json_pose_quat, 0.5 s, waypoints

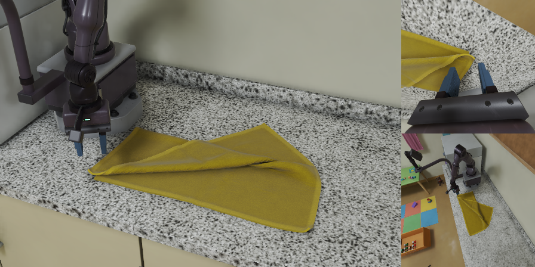R 145 -243 88, 0 0 -100, -84 -54 0, 40. Camera 736 -1014 750, -33 76 -56, 92 39 -1
{"arm": {"position": [0.145, -0.243, 0.088], "rotation": [0.002, 0.877, -0.481, 0.000], "gripper": 0.040}}

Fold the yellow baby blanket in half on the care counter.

{"arm": {"position": [0.234, -0.143, 0.111], "rotation": [0.001, 0.942, -0.335, -0.001]}}
